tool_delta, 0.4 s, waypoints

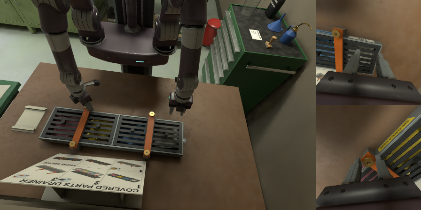R -313 740 439, 0 100 -1, 72 0 -69, 38. L 143 656 376, 0 100 0, 100 0 -8, 42. Base. Camera 812, 7 85 53, 100 -8 0

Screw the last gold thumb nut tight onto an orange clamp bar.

R499500500500500395500 L500500500 B500500500
